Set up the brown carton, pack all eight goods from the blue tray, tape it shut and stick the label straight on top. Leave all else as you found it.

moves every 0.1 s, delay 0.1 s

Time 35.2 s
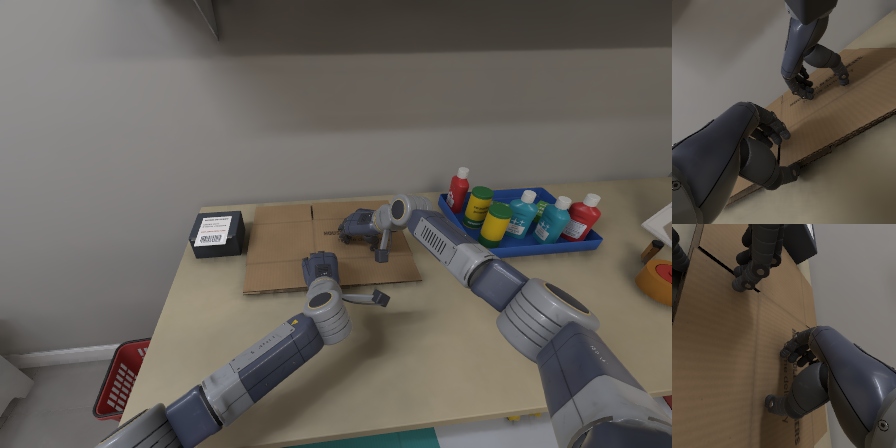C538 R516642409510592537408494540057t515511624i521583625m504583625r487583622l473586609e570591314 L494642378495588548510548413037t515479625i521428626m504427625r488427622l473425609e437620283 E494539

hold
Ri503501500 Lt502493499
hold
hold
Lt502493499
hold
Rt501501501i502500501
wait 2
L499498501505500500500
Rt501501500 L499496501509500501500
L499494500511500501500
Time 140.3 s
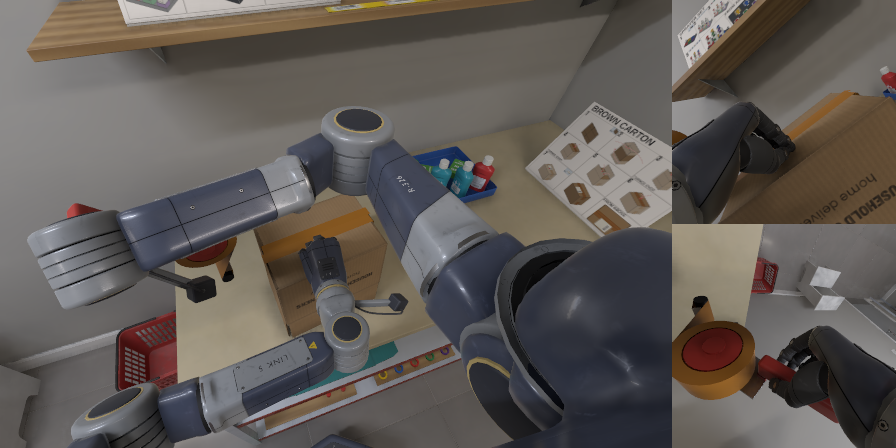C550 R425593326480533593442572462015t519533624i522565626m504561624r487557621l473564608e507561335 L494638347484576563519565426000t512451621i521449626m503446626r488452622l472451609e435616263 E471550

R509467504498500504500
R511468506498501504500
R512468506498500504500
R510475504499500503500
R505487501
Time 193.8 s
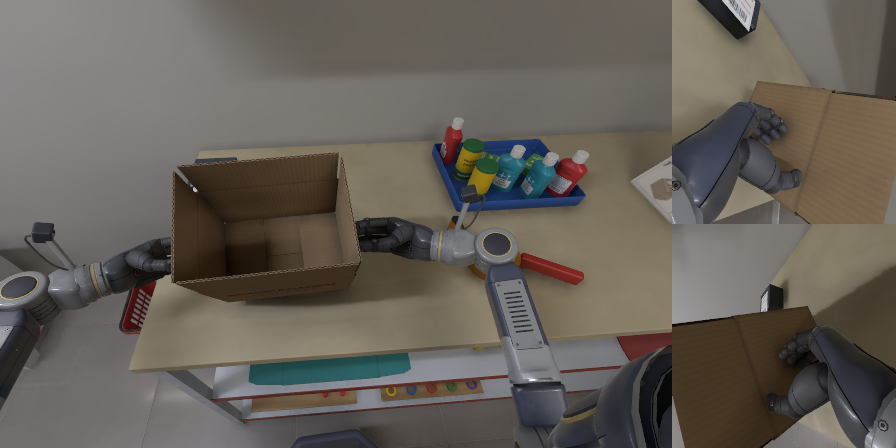C550 R510617341404492475474548584054t515513624i521581625m504582626r488580621l472583609e573629256 L434617332600492498494453412054t515487624i521418625m503419626r487419622l472417609e389606232 E493550

R494512500483499498500 L508512501483502498500i500499500e489487512
R494513500483499499500m501503502 L507512502482502498500i500499500
R494512500483500499500 L507512502482501498500i500500501m500501499
R494512501483500498500e511493512 L507511501483501499500
R494512500484499498500 L507511501484502499500
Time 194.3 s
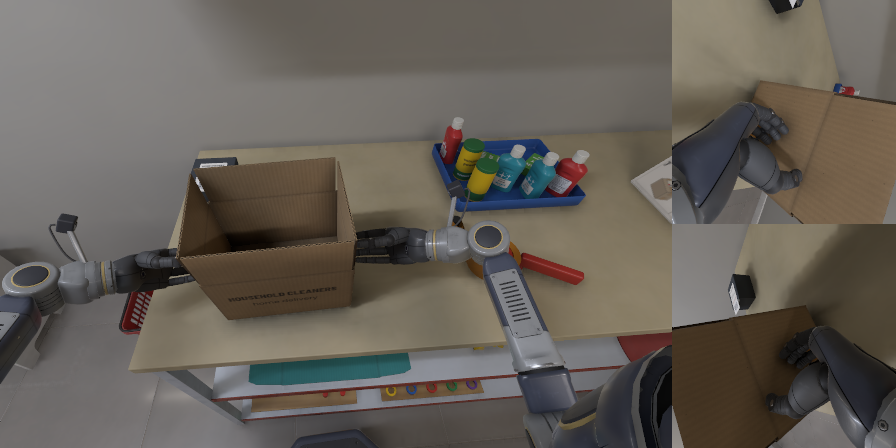C550 R510624343403489480479575563053t515513624i521581625m504581625r488580621l472583609e578627260 L434624335599489504494425434053t515487624i521419625m504419625r487419622l472417609e383600236 E493550

R495512499490499500500 L508511500490502498500i499500500
R497511498496499501500m500504502 L507510498
R503507498 L500507496m500500501
R512503499m499508502 L490502496i499492500
R526498502 L476497497e495492503
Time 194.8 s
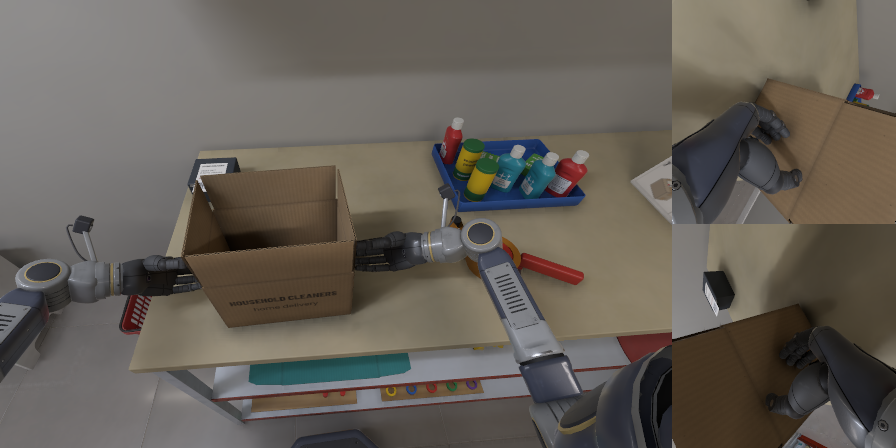C550 R509629344402489482481584551052t515513624i521581625m505578626r488580621l472583609e581626263 L434630335599488506493416446049t515487624i521425625m504420625r487419622l472417609e383599240 E493550

R534495504m500498498 L468494496i500499500
R524496502m500496498 L478495496i501501500
R509498499 Li501502500
hold
Rm500499500 L500499499i500501500
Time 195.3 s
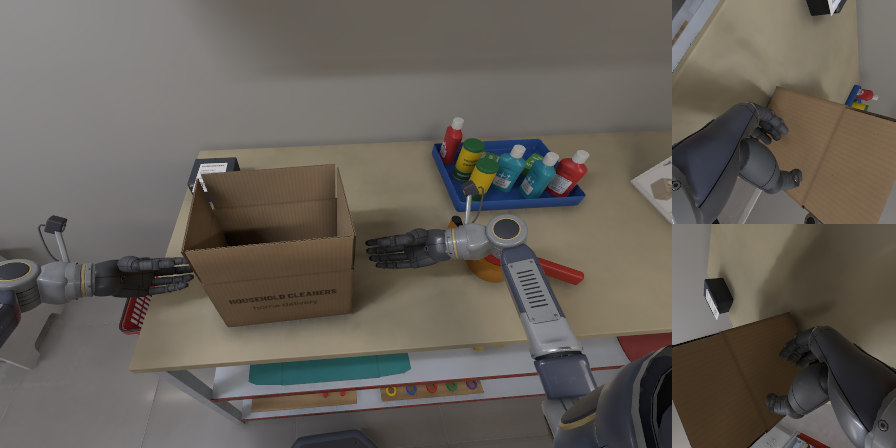C550 R521628345402488482480584551053t515513624i521581625m504581625r488580621l472583609e584624263 L423628334599488504492416446052t515487624i521419625m504420626r487419622l472417609e381596240 E493550

R501498500501499499500t500496500i500504500m500504500r500505500l500505500 L500497499501501501500t500496500i500504500m500505500r500504500l500505500
R508490503506495494500t500488500i500512500m500512500r500514500l500512498 L499487499508504505500t500495500i500505500r500505500l500506500
R516482506511491488500t500488500i500512500m500512500l500511498 L498475498516507509500t500495500i500505500m500506500r500505500l500506500
R528482510513489485500e530472526 L496470496520508511500t500496500i500505500m500506500r500505500l500506500
R537487512513489484500e529469525 L495470494521509511500t500496500i500505500m500506500r500505500l500506500
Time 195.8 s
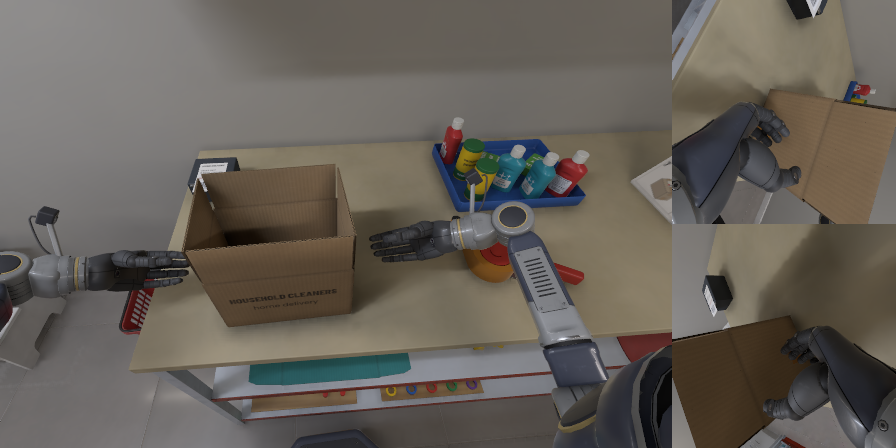C550 R524625347403499474484581556073t515503624i521591626m504591626r488592622l472594608e589620268 L422623333600495498495423437043t515483624i521424625m504425626r487424622l472423609e380594240 E493550

R545492513514489484500e524471521 L494471492521509511500t500496500i500505500m500506500r500505500l500506500
R548495513514490485500e521473516 L493472492520509510500t500496500i500505500m500506500r500505500l500505500
R550496512515491485500 L493473492520509510500t500496500i500505500m500506500r500505500l500505500
R551496509515491484500 L493474492520510510500t500496500i500505500m500506500r500505500l500505500
R551495506515492484500 L493475492520510510500t500496500i500505500m500506500r500505500l500505500e496491499
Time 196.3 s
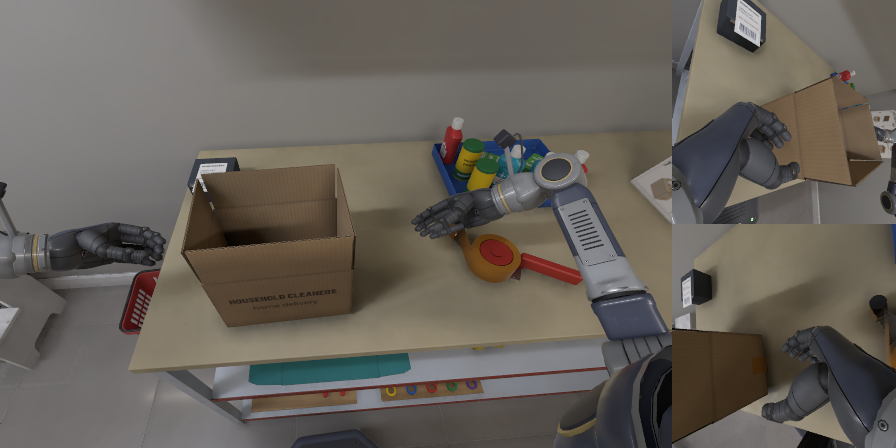C550 R546622353414532461493569572078t515500624i521593625m504593625r488594621l473593608e602605277 L419610330597517484495449414030t515477624i521431625m504434626r487431622l472431609e378590237 E493550

R550494503515492485500 L494475492520510510500t500495500i500505500m500506500r500505500l500505500e496491499
R548492499515492484500 L494476492520510510500t500495500i500505500m500506500r500505500l500505500e497493499
R547489496515491484500 L494476492520510510500t500495500i500506500m500506500r500506500l500505500e498495499
R545485492514490484500 L494476491520510510500t500495500i500506500m500506500r500506500l500505500e498495499
R543481487513489484500 L494477491520510510500t500495500i500506500m500505499r500506500l500505500e498495499
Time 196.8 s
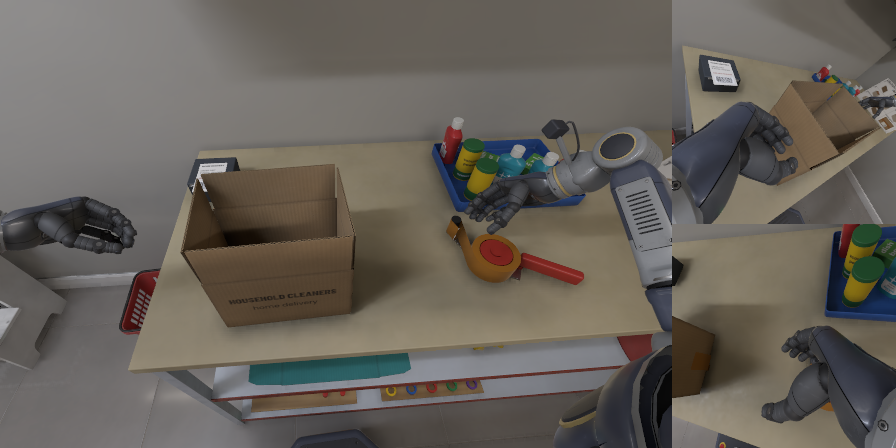C550 R576619355438569464497544590079t515500624i521593625m504593625r488594621l473593608e610595275 L414597325586546478483486402012t515470624i521440626m504445626r487440622l472440609e376586235 E493550

R541476481512487485500 L494477491520510509500t499495500i500506500r500506500l500505500e499497499
R539472477511486486500 L494477490520510509500t499495500i500506500r500505500e499496499
R536469474511484486500 L494476489520510510500t500495500e498494498
R534466470510483487500 L493476488520509510500t500495500
R531463467509483488500 L493475488520509510500t500495500
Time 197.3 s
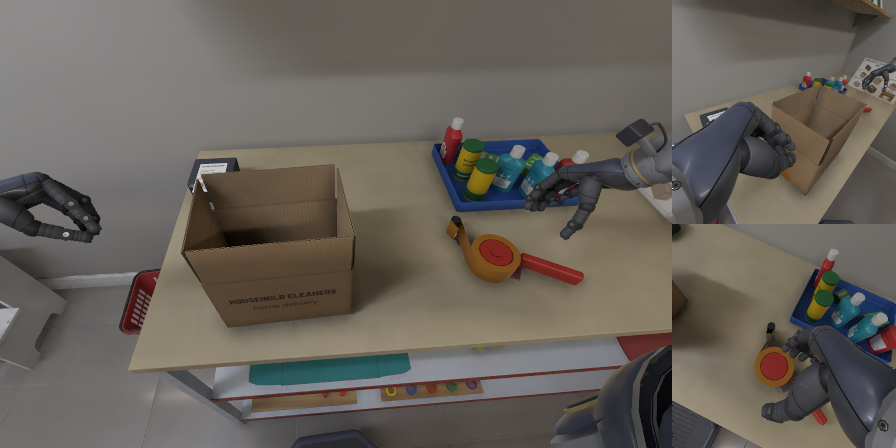C550 R600607345469591471484525595079t515500624i521593625m504593625r488594621l473593608e618587265 L410585321571568486464518408000t515462625i521449626m504449625r487449622l472446609e375583234 E493550

R529461466508482489500e510479480 L493475487520510510500t501490497i499505498m500503499l500501500
R528460464508481490500e509478480 L493475487520509510500t502480491i498511495m500506497
R526459463508481491500e507480479 L492475486520509510500t503478490i498513494
R524458462509481492500e506479480 L492475485520509510500t503484493i499510495m500504498
R521461464508482493500e504482481 L493477487518509510500t502495498i501506498m501501500
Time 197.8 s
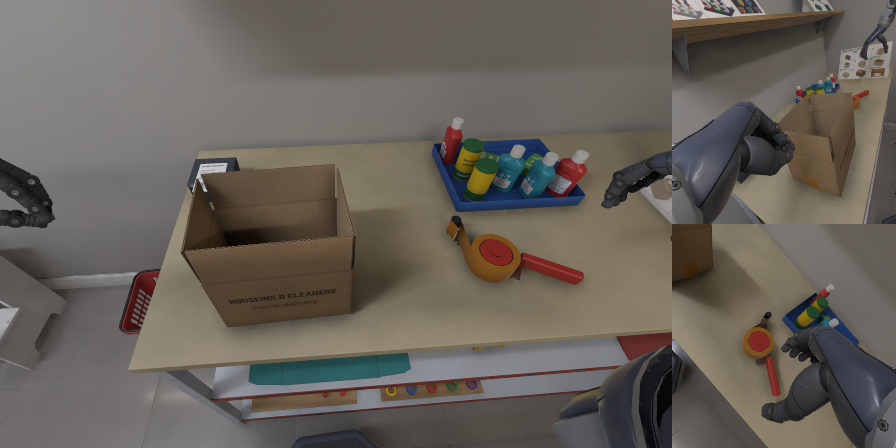C550 R617586327498598482456515588079t515500624i521593625m504593625r488594621l473593608e623576253 L405572315555583504444541428000t514456623i520449626m504451624r487449622l472447609e374581232 E493550

R512476478504489495500 L496486492511506506500t501500499i502503499m501500500
R504492493501496498500 L499495497t501500499i501502499
L500500500
hold
hold
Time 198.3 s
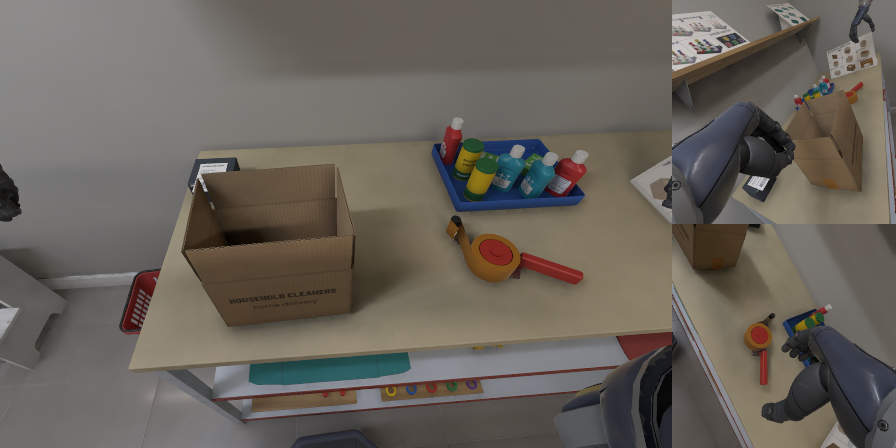C550 R623575318508599490442512581079t515500624i521593625m504593625r488594621l473593608e624571248 L403566313548586515434547441000t515459623i521449625m505451625r487449622l472447609e374580233 E493550

Li500502500
R500500497 L500499497
R500500497 L501498498
hold
L500499499i499502499
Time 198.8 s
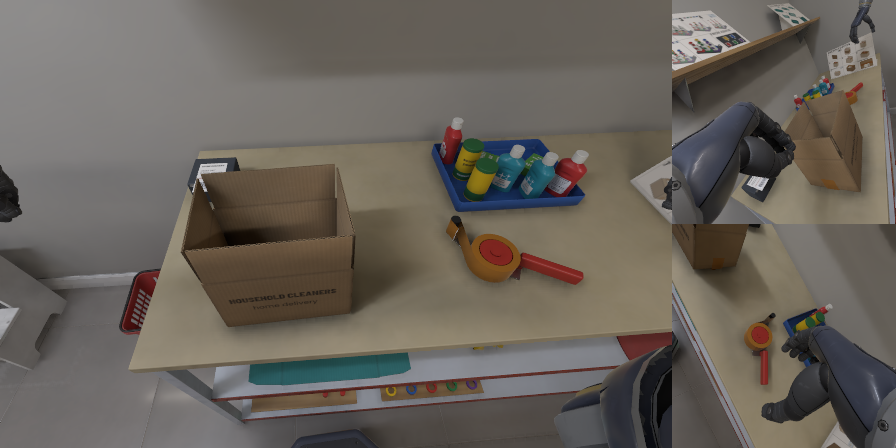C550 R623575317507599490442512581079t515500624i521593625m504593625r488594621l473593608e624571248 L403565312548586515434547441000t515459623i522449626m505451625r487449622l472447609e374580232 E493550

hold
Li499502499
B499498502
B497493510
Lt501497500 B494486521
Li500503499 B490479532
